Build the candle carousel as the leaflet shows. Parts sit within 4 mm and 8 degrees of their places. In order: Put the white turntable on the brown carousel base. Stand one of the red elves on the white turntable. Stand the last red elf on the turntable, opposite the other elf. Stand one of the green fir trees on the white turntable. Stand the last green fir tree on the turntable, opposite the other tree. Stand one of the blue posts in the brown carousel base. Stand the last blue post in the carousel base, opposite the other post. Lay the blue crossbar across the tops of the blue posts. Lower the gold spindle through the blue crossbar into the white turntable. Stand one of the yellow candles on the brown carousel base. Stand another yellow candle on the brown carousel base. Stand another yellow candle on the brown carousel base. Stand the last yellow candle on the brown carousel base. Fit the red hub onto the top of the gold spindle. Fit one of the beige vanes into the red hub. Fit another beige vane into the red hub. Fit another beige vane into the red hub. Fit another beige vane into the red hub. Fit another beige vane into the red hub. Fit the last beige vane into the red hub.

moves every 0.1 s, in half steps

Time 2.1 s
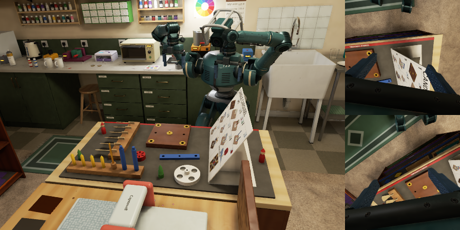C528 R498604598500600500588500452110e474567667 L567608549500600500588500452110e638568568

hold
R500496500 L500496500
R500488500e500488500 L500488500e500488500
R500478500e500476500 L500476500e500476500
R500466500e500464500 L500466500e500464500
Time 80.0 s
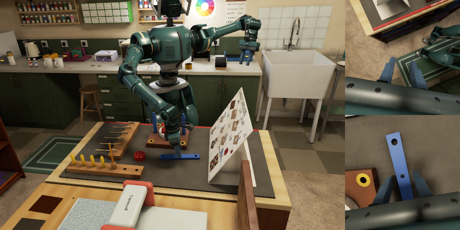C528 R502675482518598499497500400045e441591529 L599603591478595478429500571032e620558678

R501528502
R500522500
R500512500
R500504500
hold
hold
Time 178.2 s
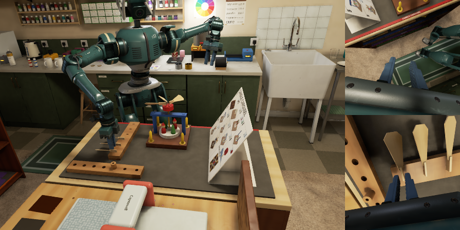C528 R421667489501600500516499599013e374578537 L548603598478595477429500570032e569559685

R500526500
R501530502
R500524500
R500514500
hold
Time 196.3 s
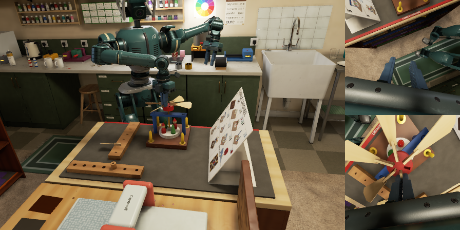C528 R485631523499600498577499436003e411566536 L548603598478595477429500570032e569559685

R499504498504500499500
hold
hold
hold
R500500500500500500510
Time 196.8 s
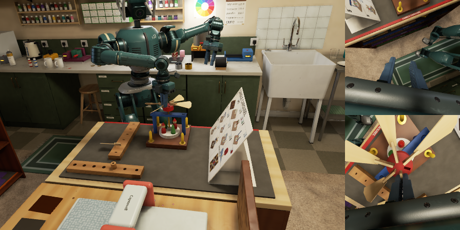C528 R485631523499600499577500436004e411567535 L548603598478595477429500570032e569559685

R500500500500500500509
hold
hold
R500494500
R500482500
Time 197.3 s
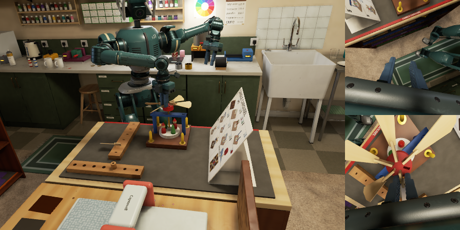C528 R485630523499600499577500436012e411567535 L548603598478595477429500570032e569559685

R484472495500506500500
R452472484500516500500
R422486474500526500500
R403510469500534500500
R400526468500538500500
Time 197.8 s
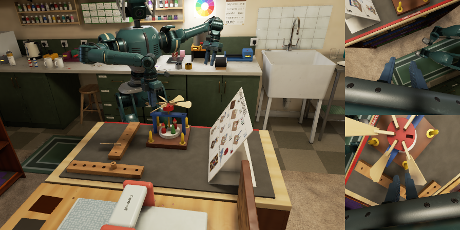C528 R468628517499600499563500422012e398565534 L548603598478595477429500570032e569559685

R403532469502540499500e414508503
R410530471502540499500
R414532473500538500500
R417538473500540500500
R419542474500540500500
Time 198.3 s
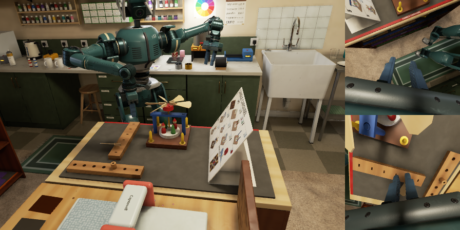C528 R445637509500600500530500405012e377568536 L548603598478595477429500570032e569559685

R422550474500540500500
R426558476500538500500
R430570478500538500500
R439582479500538500500
R452584484500534500500
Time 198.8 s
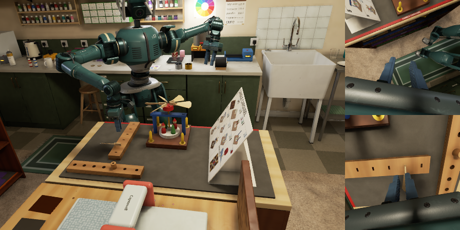C528 R427655503501600500496500400012e365575540 L548603598478595477429500570032e569559685

R469582489500526500500e500526500
R486562495499518498500e508516497
R496542498499510498500
R499524498
R500510500500502500500
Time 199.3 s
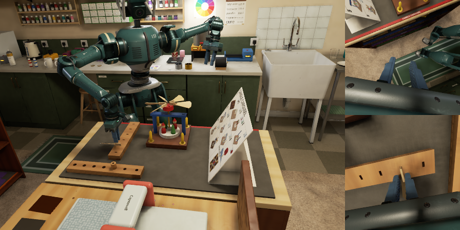C528 R424667502501600500484500401012e366580540 L548603598478595477429500570032e569559685

hold
hold
hold
R500514500500500500505
R500526500
R500530500
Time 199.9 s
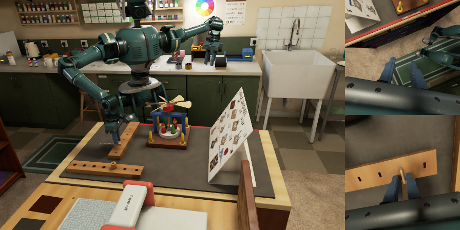C528 R424670502501600500483500401017e367581539 L548603598478595477429500570032e569559685

R500524500
R500514500
hold
hold
hold
R500500500500500500482
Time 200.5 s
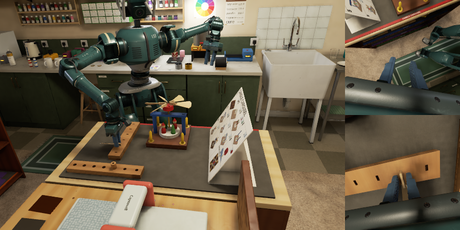C528 R424673502501600500483500401017e368583539 L548603598478595477429500570032e569559685

hold
hold
hold
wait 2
R500488500
R500468500
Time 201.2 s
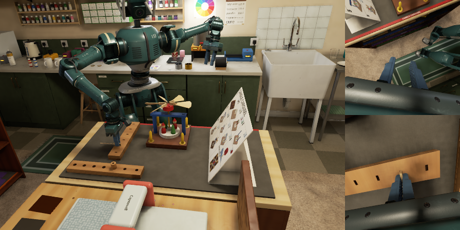C528 R424673502501600500483500401003e368583539 L548603598478595477429500570032e569559685

R501446502500494500500
R504430502501480502500
R507424502501470502500
R512424503501464502500
R516428505500462503500
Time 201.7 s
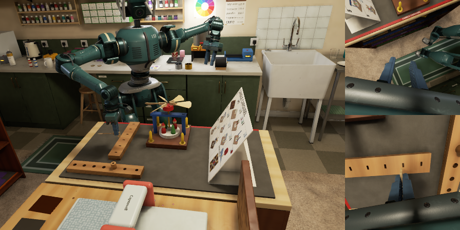C528 R425655503500600500503500400003e364576540 L548603598478595477429500570032e569559685

R522434506500462503500
R526440508501460502500e510472497
R529446508501460502500
R532452508500462500500
R534456509500462500500
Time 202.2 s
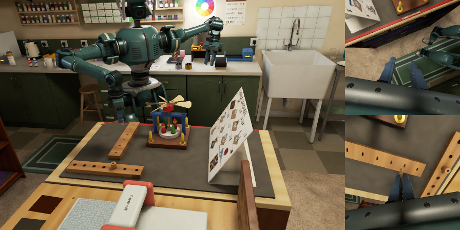C528 R432640505499600500537500407003e367570539 L548603598478595477429500570032e569559685

R536460510500460503500
R540462512500460503500
R541466511500462500500
R541470511500462500500
R544472512500462500500
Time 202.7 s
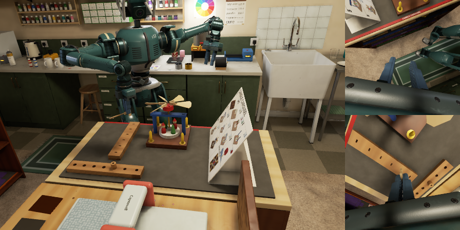C528 R442630508498600499568500426003e374567537 L548603598478595477429500570032e569559685

R545476513498462501500
R545478513498462501500
R547480512498460501500
R548482513500460500500e541488494
R549484515500460500500e542486496
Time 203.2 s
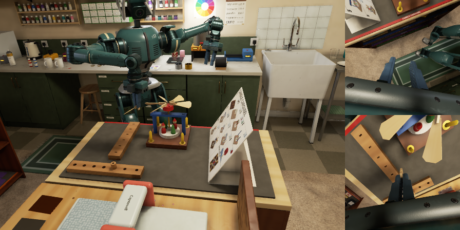C528 R454624511498600497589501455003e384564535 L548603598478595477429500570032e569559685

R551486514498462501500
R553488513498462501500
R554488514498460501500
R555490516500462500500
R559492518499462498500
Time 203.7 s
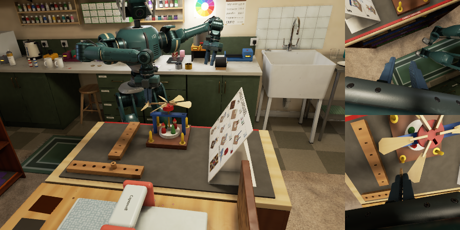C528 R468621515498600496599501489003e396562535 L548603598478595477429500570032e569559685

R561494517499462498500
R565494519497462500500
R570496519498460501500
R567504519498464501500
R561518517499468498500
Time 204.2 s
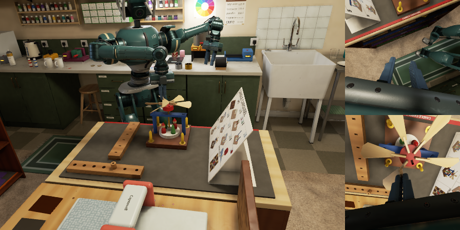C528 R485620520500600494597502523003e411563536 L548603598478595477429500570032e569559685

R544526512499476498500
R522528506499486498500
R507520502500494500500
hold
hold
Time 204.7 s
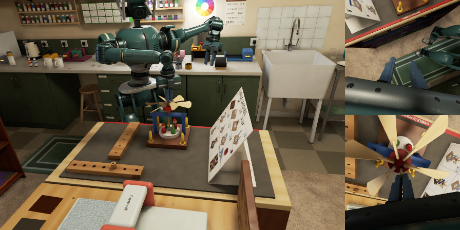C528 R491626522501600494594501535003e416566537 L548603598478595477429500570032e569559685

hold
R498502501
R498506501
R498510501
R500512500
R499514498
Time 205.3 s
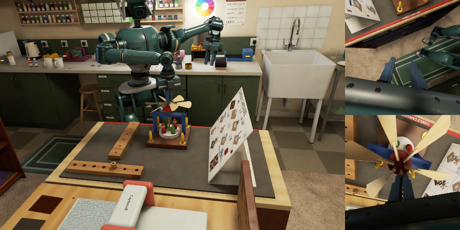C528 R491627522501600494594501535003e416567537 L548603598478595477429500570032e569559685

R499516498
R499516496506500501500
R501516494510500500500
R502512496
R502504499503500500500
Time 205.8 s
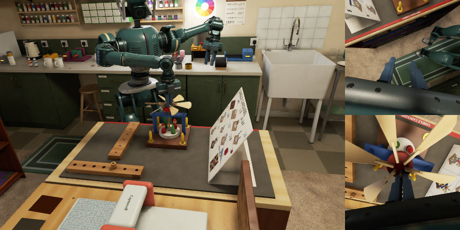C528 R491631521501600498594500535003e417570536 L548603598478595477429500570032e569559685

R500500500
hold
hold
hold
R500500500500500500510
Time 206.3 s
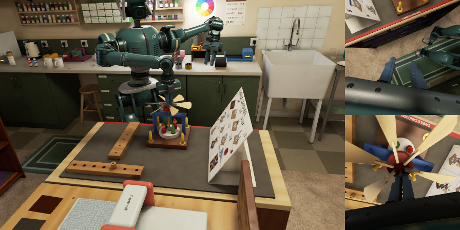C528 R491631521501600499594500535003e417570536 L548603598478595477429500570032e569559685

R500500500500500500509
hold
hold
R500492500
R500482500
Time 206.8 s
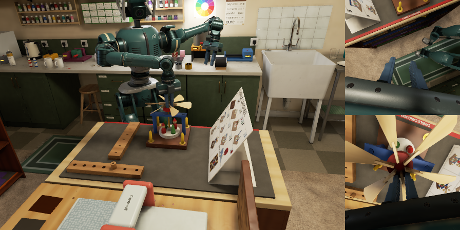C528 R491631521501600499594500535012e417569536 L548603598478595477429500570032e569559685

R489464509
R468448524e464466495
R444448543e437460493
R427460559
R417472566
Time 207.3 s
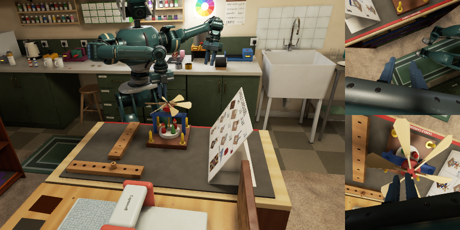C528 R481620529501600498594500535012e405562535 L548603598478595477429500570032e569559685

R414474569
R416476567
R417476566
R427478559e433486511
R438482550
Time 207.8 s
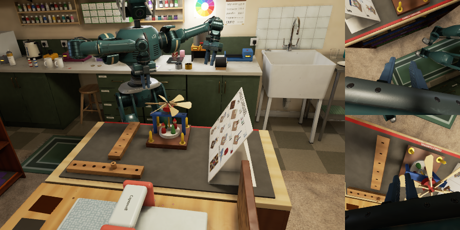C528 R459614546501600498594500535012e384558537 L548603598478595477429500570032e569559685

R454486538
R468490524
R481496515
hold
hold
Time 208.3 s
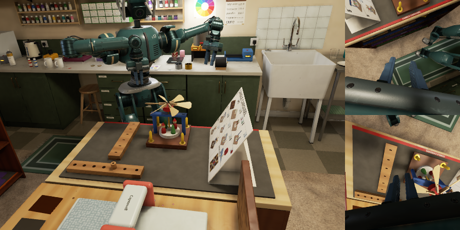C528 R451611552501600498594500535012e377558538 L548603598478595477429500570032e569559685

hold
hold
hold
hold
hold
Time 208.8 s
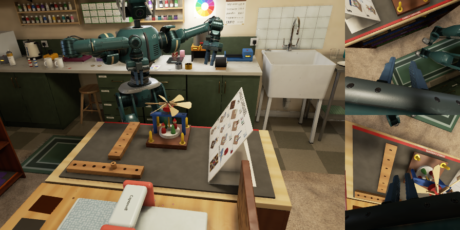C528 R451611552500600498594500535012e377558538 L548603598478595477429500570032e569559685

hold
hold
hold
hold
hold
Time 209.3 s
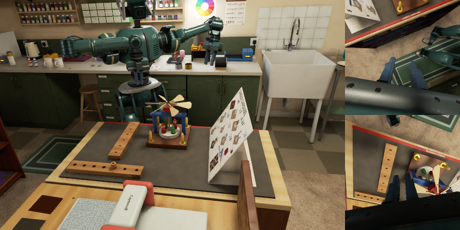C528 R452611552500600498594500535012e378558538 L548603598478595477429500570032e569559685

done
